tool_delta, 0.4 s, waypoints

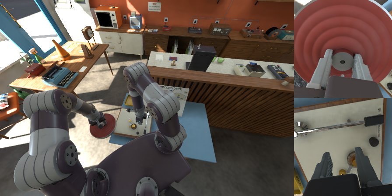R -49 765 319, 1 100 0, -13 0 -99, 42. L -344 730 278, 0 100 0, 87 0 49, 38. Base. Camera 922, 0 81 58, 100 0 0

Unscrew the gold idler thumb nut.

R438525513500499490500 L500500498500500500490 B500500500
